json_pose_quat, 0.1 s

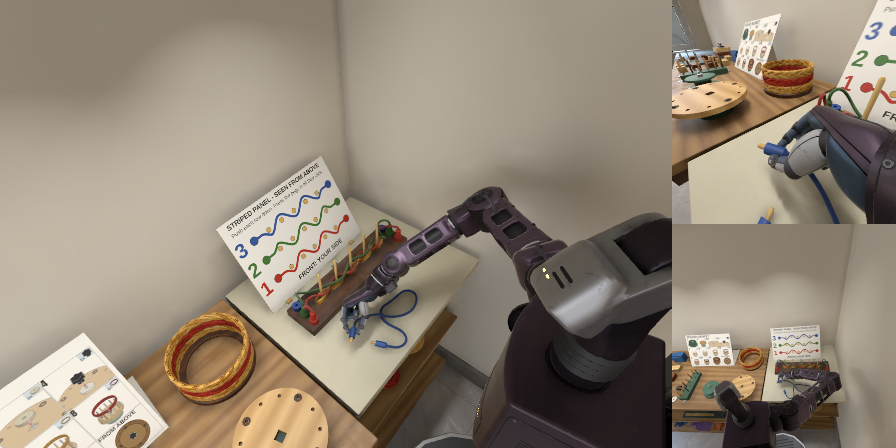R 442 -110 64, -26 63 -73, 92 40 3, 5, tips 15 27 104, 13 51 104, 6 37 54, -8 34 49, -18 33 44. Base. Camera 155 301 908, 43 -59 -68, -84 -53 -8
{"arm": {"position": [0.442, -0.110, 0.064], "rotation": [0.301, -0.505, -0.781, -0.211], "gripper": 0.005, "thumb": [0.015, 0.027, 0.104], "index": [0.013, 0.051, 0.104], "middle": [0.006, 0.037, 0.054], "ring": [-0.008, 0.034, 0.049], "little": [-0.018, 0.033, 0.044]}, "base": [0.000, 0.000, 0.000]}

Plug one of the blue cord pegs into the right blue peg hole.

{"arm": {"position": [0.439, -0.119, 0.127], "rotation": [0.304, -0.449, -0.805, -0.239], "gripper": 0.000, "thumb": [0.016, 0.036, 0.101], "index": [0.015, 0.042, 0.101], "middle": [0.006, 0.038, 0.053], "ring": [-0.008, 0.035, 0.048], "little": [-0.018, 0.034, 0.043]}}
